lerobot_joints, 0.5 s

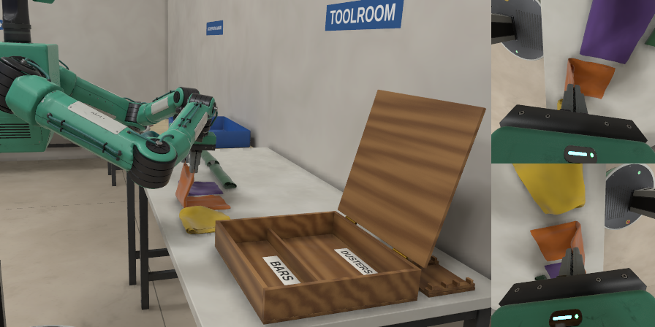R joints 62 30 -63 102 76 -98 -26, 556 -85 991, -7 17 -98, -100 -2 7, 3. L joints 61 23 -62 101 72 -101 -20, 546 32 995, -6 -18 -98, 100 1 -6, 2. Torso joints 703. Base. Camera 292 -1525 1378, 28 93 -24, 96 -28 4
{"right_j1.pos": 62.1, "right_j2.pos": 29.8, "right_j3.pos": -63.2, "right_j4.pos": 102.1, "right_j5.pos": 76.0, "right_j6.pos": -98.5, "right_j7.pos": -25.5, "right_grip.pos": 2, "left_j1.pos": 60.8, "left_j2.pos": 22.7, "left_j3.pos": -61.9, "left_j4.pos": 101.3, "left_j5.pos": 72.3, "left_j6.pos": -100.8, "left_j7.pos": -19.8, "left_grip.pos": 2, "t1.pos": 702.8, "forward.pos": 0.0, "left.pos": 0.0, "turn_left.pos": 0.0}

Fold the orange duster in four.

{"right_j1.pos": 63.1, "right_j2.pos": 21.7, "right_j3.pos": -64.2, "right_j4.pos": 77.6, "right_j5.pos": 83.2, "right_j6.pos": -102.5, "right_j7.pos": -37.2, "right_grip.pos": 1, "left_j1.pos": 62.1, "left_j2.pos": 16.3, "left_j3.pos": -62.7, "left_j4.pos": 77.0, "left_j5.pos": 80.8, "left_j6.pos": -102.8, "left_j7.pos": -32.2, "left_grip.pos": 1, "t1.pos": 703.0, "forward.pos": -0.1, "left.pos": 0.0, "turn_left.pos": 0.0}
